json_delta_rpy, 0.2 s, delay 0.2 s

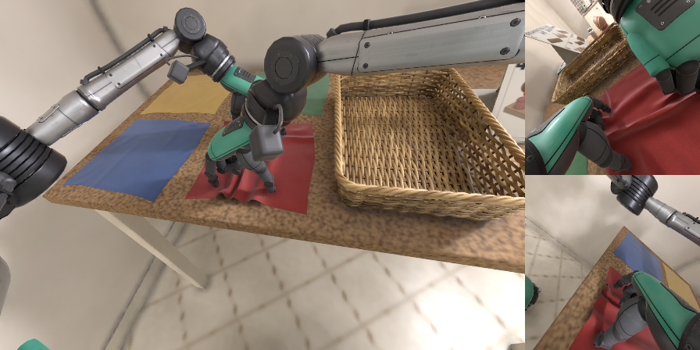R 440 193 813, 0 0 -100, -14 99 0, 63, tips 15 -7 124, 15 99 125, 7 43 74, -10 40 66, -22 39 59. L 599 219 813, 0 1 -100, -15 99 0, 63, tips 15 6 124, 15 -101 125, 6 -43 74, -10 -41 65, -22 -39 59. Base. Head 22 28. Camera 241 34 1097, 59 33 -73, 35 -93 -14

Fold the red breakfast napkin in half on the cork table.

{"right": {"grip": 0.58}, "left": {"grip": 0.26, "thumb": {"thumb_x": 0.1, "thumb_y": 3.7, "thumb_z": -0.2}, "index": {"index_x": 0.3, "index_y": -3.3, "index_z": -1.4}, "middle": {"middle_x": 0.0, "middle_y": -0.1, "middle_z": -1.8}, "ring": {"ring_x": 0.0, "ring_y": 0.1, "ring_z": -1.1}}}
